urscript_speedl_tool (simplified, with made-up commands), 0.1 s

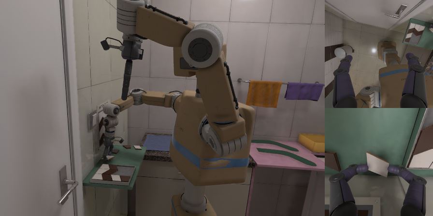R -311 581 1125, -10 99 0, -9 -1 -100, 42, tips 0 -31 131, 0 27 131. L -112 91 610, -15 99 -3, -17 0 99, 126, tips 0 75 146, 0 -74 147. Base. Camera 604, 1 22 98, 100 -4 0

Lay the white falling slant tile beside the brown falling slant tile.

right: speedl(in_tool([0.054, 0.074, -0.051, 0.00, 0.00, 0.00]), a=5)
right: rq_move(201)
right: set_thumb([0.000, 0.000, 0.000])
right: set_index([0.000, 0.000, 0.000])
left: speedl(in_tool([0.000, 0.000, 0.000, 0.00, 0.00, 0.00]), a=5)
left: rq_move(0)
left: set_thumb([0.000, 0.000, 0.000])
left: set_index([0.000, 0.000, 0.000])
set_base([0.000, 0.000, 0.00])
